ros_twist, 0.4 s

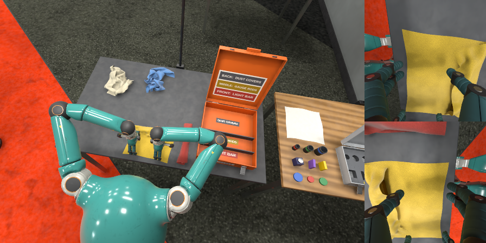R 368 -75 50, 0 -1 -100, -100 1 0, 87, tips 0 -52 146, 12 52 147, -12 52 146. L 373 74 49, 0 -1 -100, 100 -1 0, 88, tips 0 53 146, 12 -52 146, -12 -52 147. Base. Camera 21 -215 1124, 46 3 -89, 16 -99 5

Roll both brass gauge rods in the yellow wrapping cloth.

right_twist: {linear: {x: -0.011, y: 0.001, z: -0.015}, angular: {x: 0.00, y: -0.01, z: 0.00}}
right_gripper: {position: 0.057}
right_thumb: {thumb_x: 0.000, thumb_y: 0.022, thumb_z: 0.000}
right_index: {index_x: 0.000, index_y: -0.038, index_z: 0.000}
right_middle: {middle_x: 0.000, middle_y: -0.039, middle_z: 0.000}
left_twist: {linear: {x: -0.012, y: 0.000, z: -0.014}, angular: {x: 0.00, y: 0.00, z: -0.01}}
left_gripper: {position: 0.057}
left_thumb: {thumb_x: 0.000, thumb_y: -0.023, thumb_z: 0.000}
left_index: {index_x: 0.000, index_y: 0.038, index_z: 0.001}
left_middle: {middle_x: 0.000, middle_y: 0.039, middle_z: 0.000}
cmd_vel: {linear: {x: 0.000, y: 0.000}, angular: {z: 0.000}}
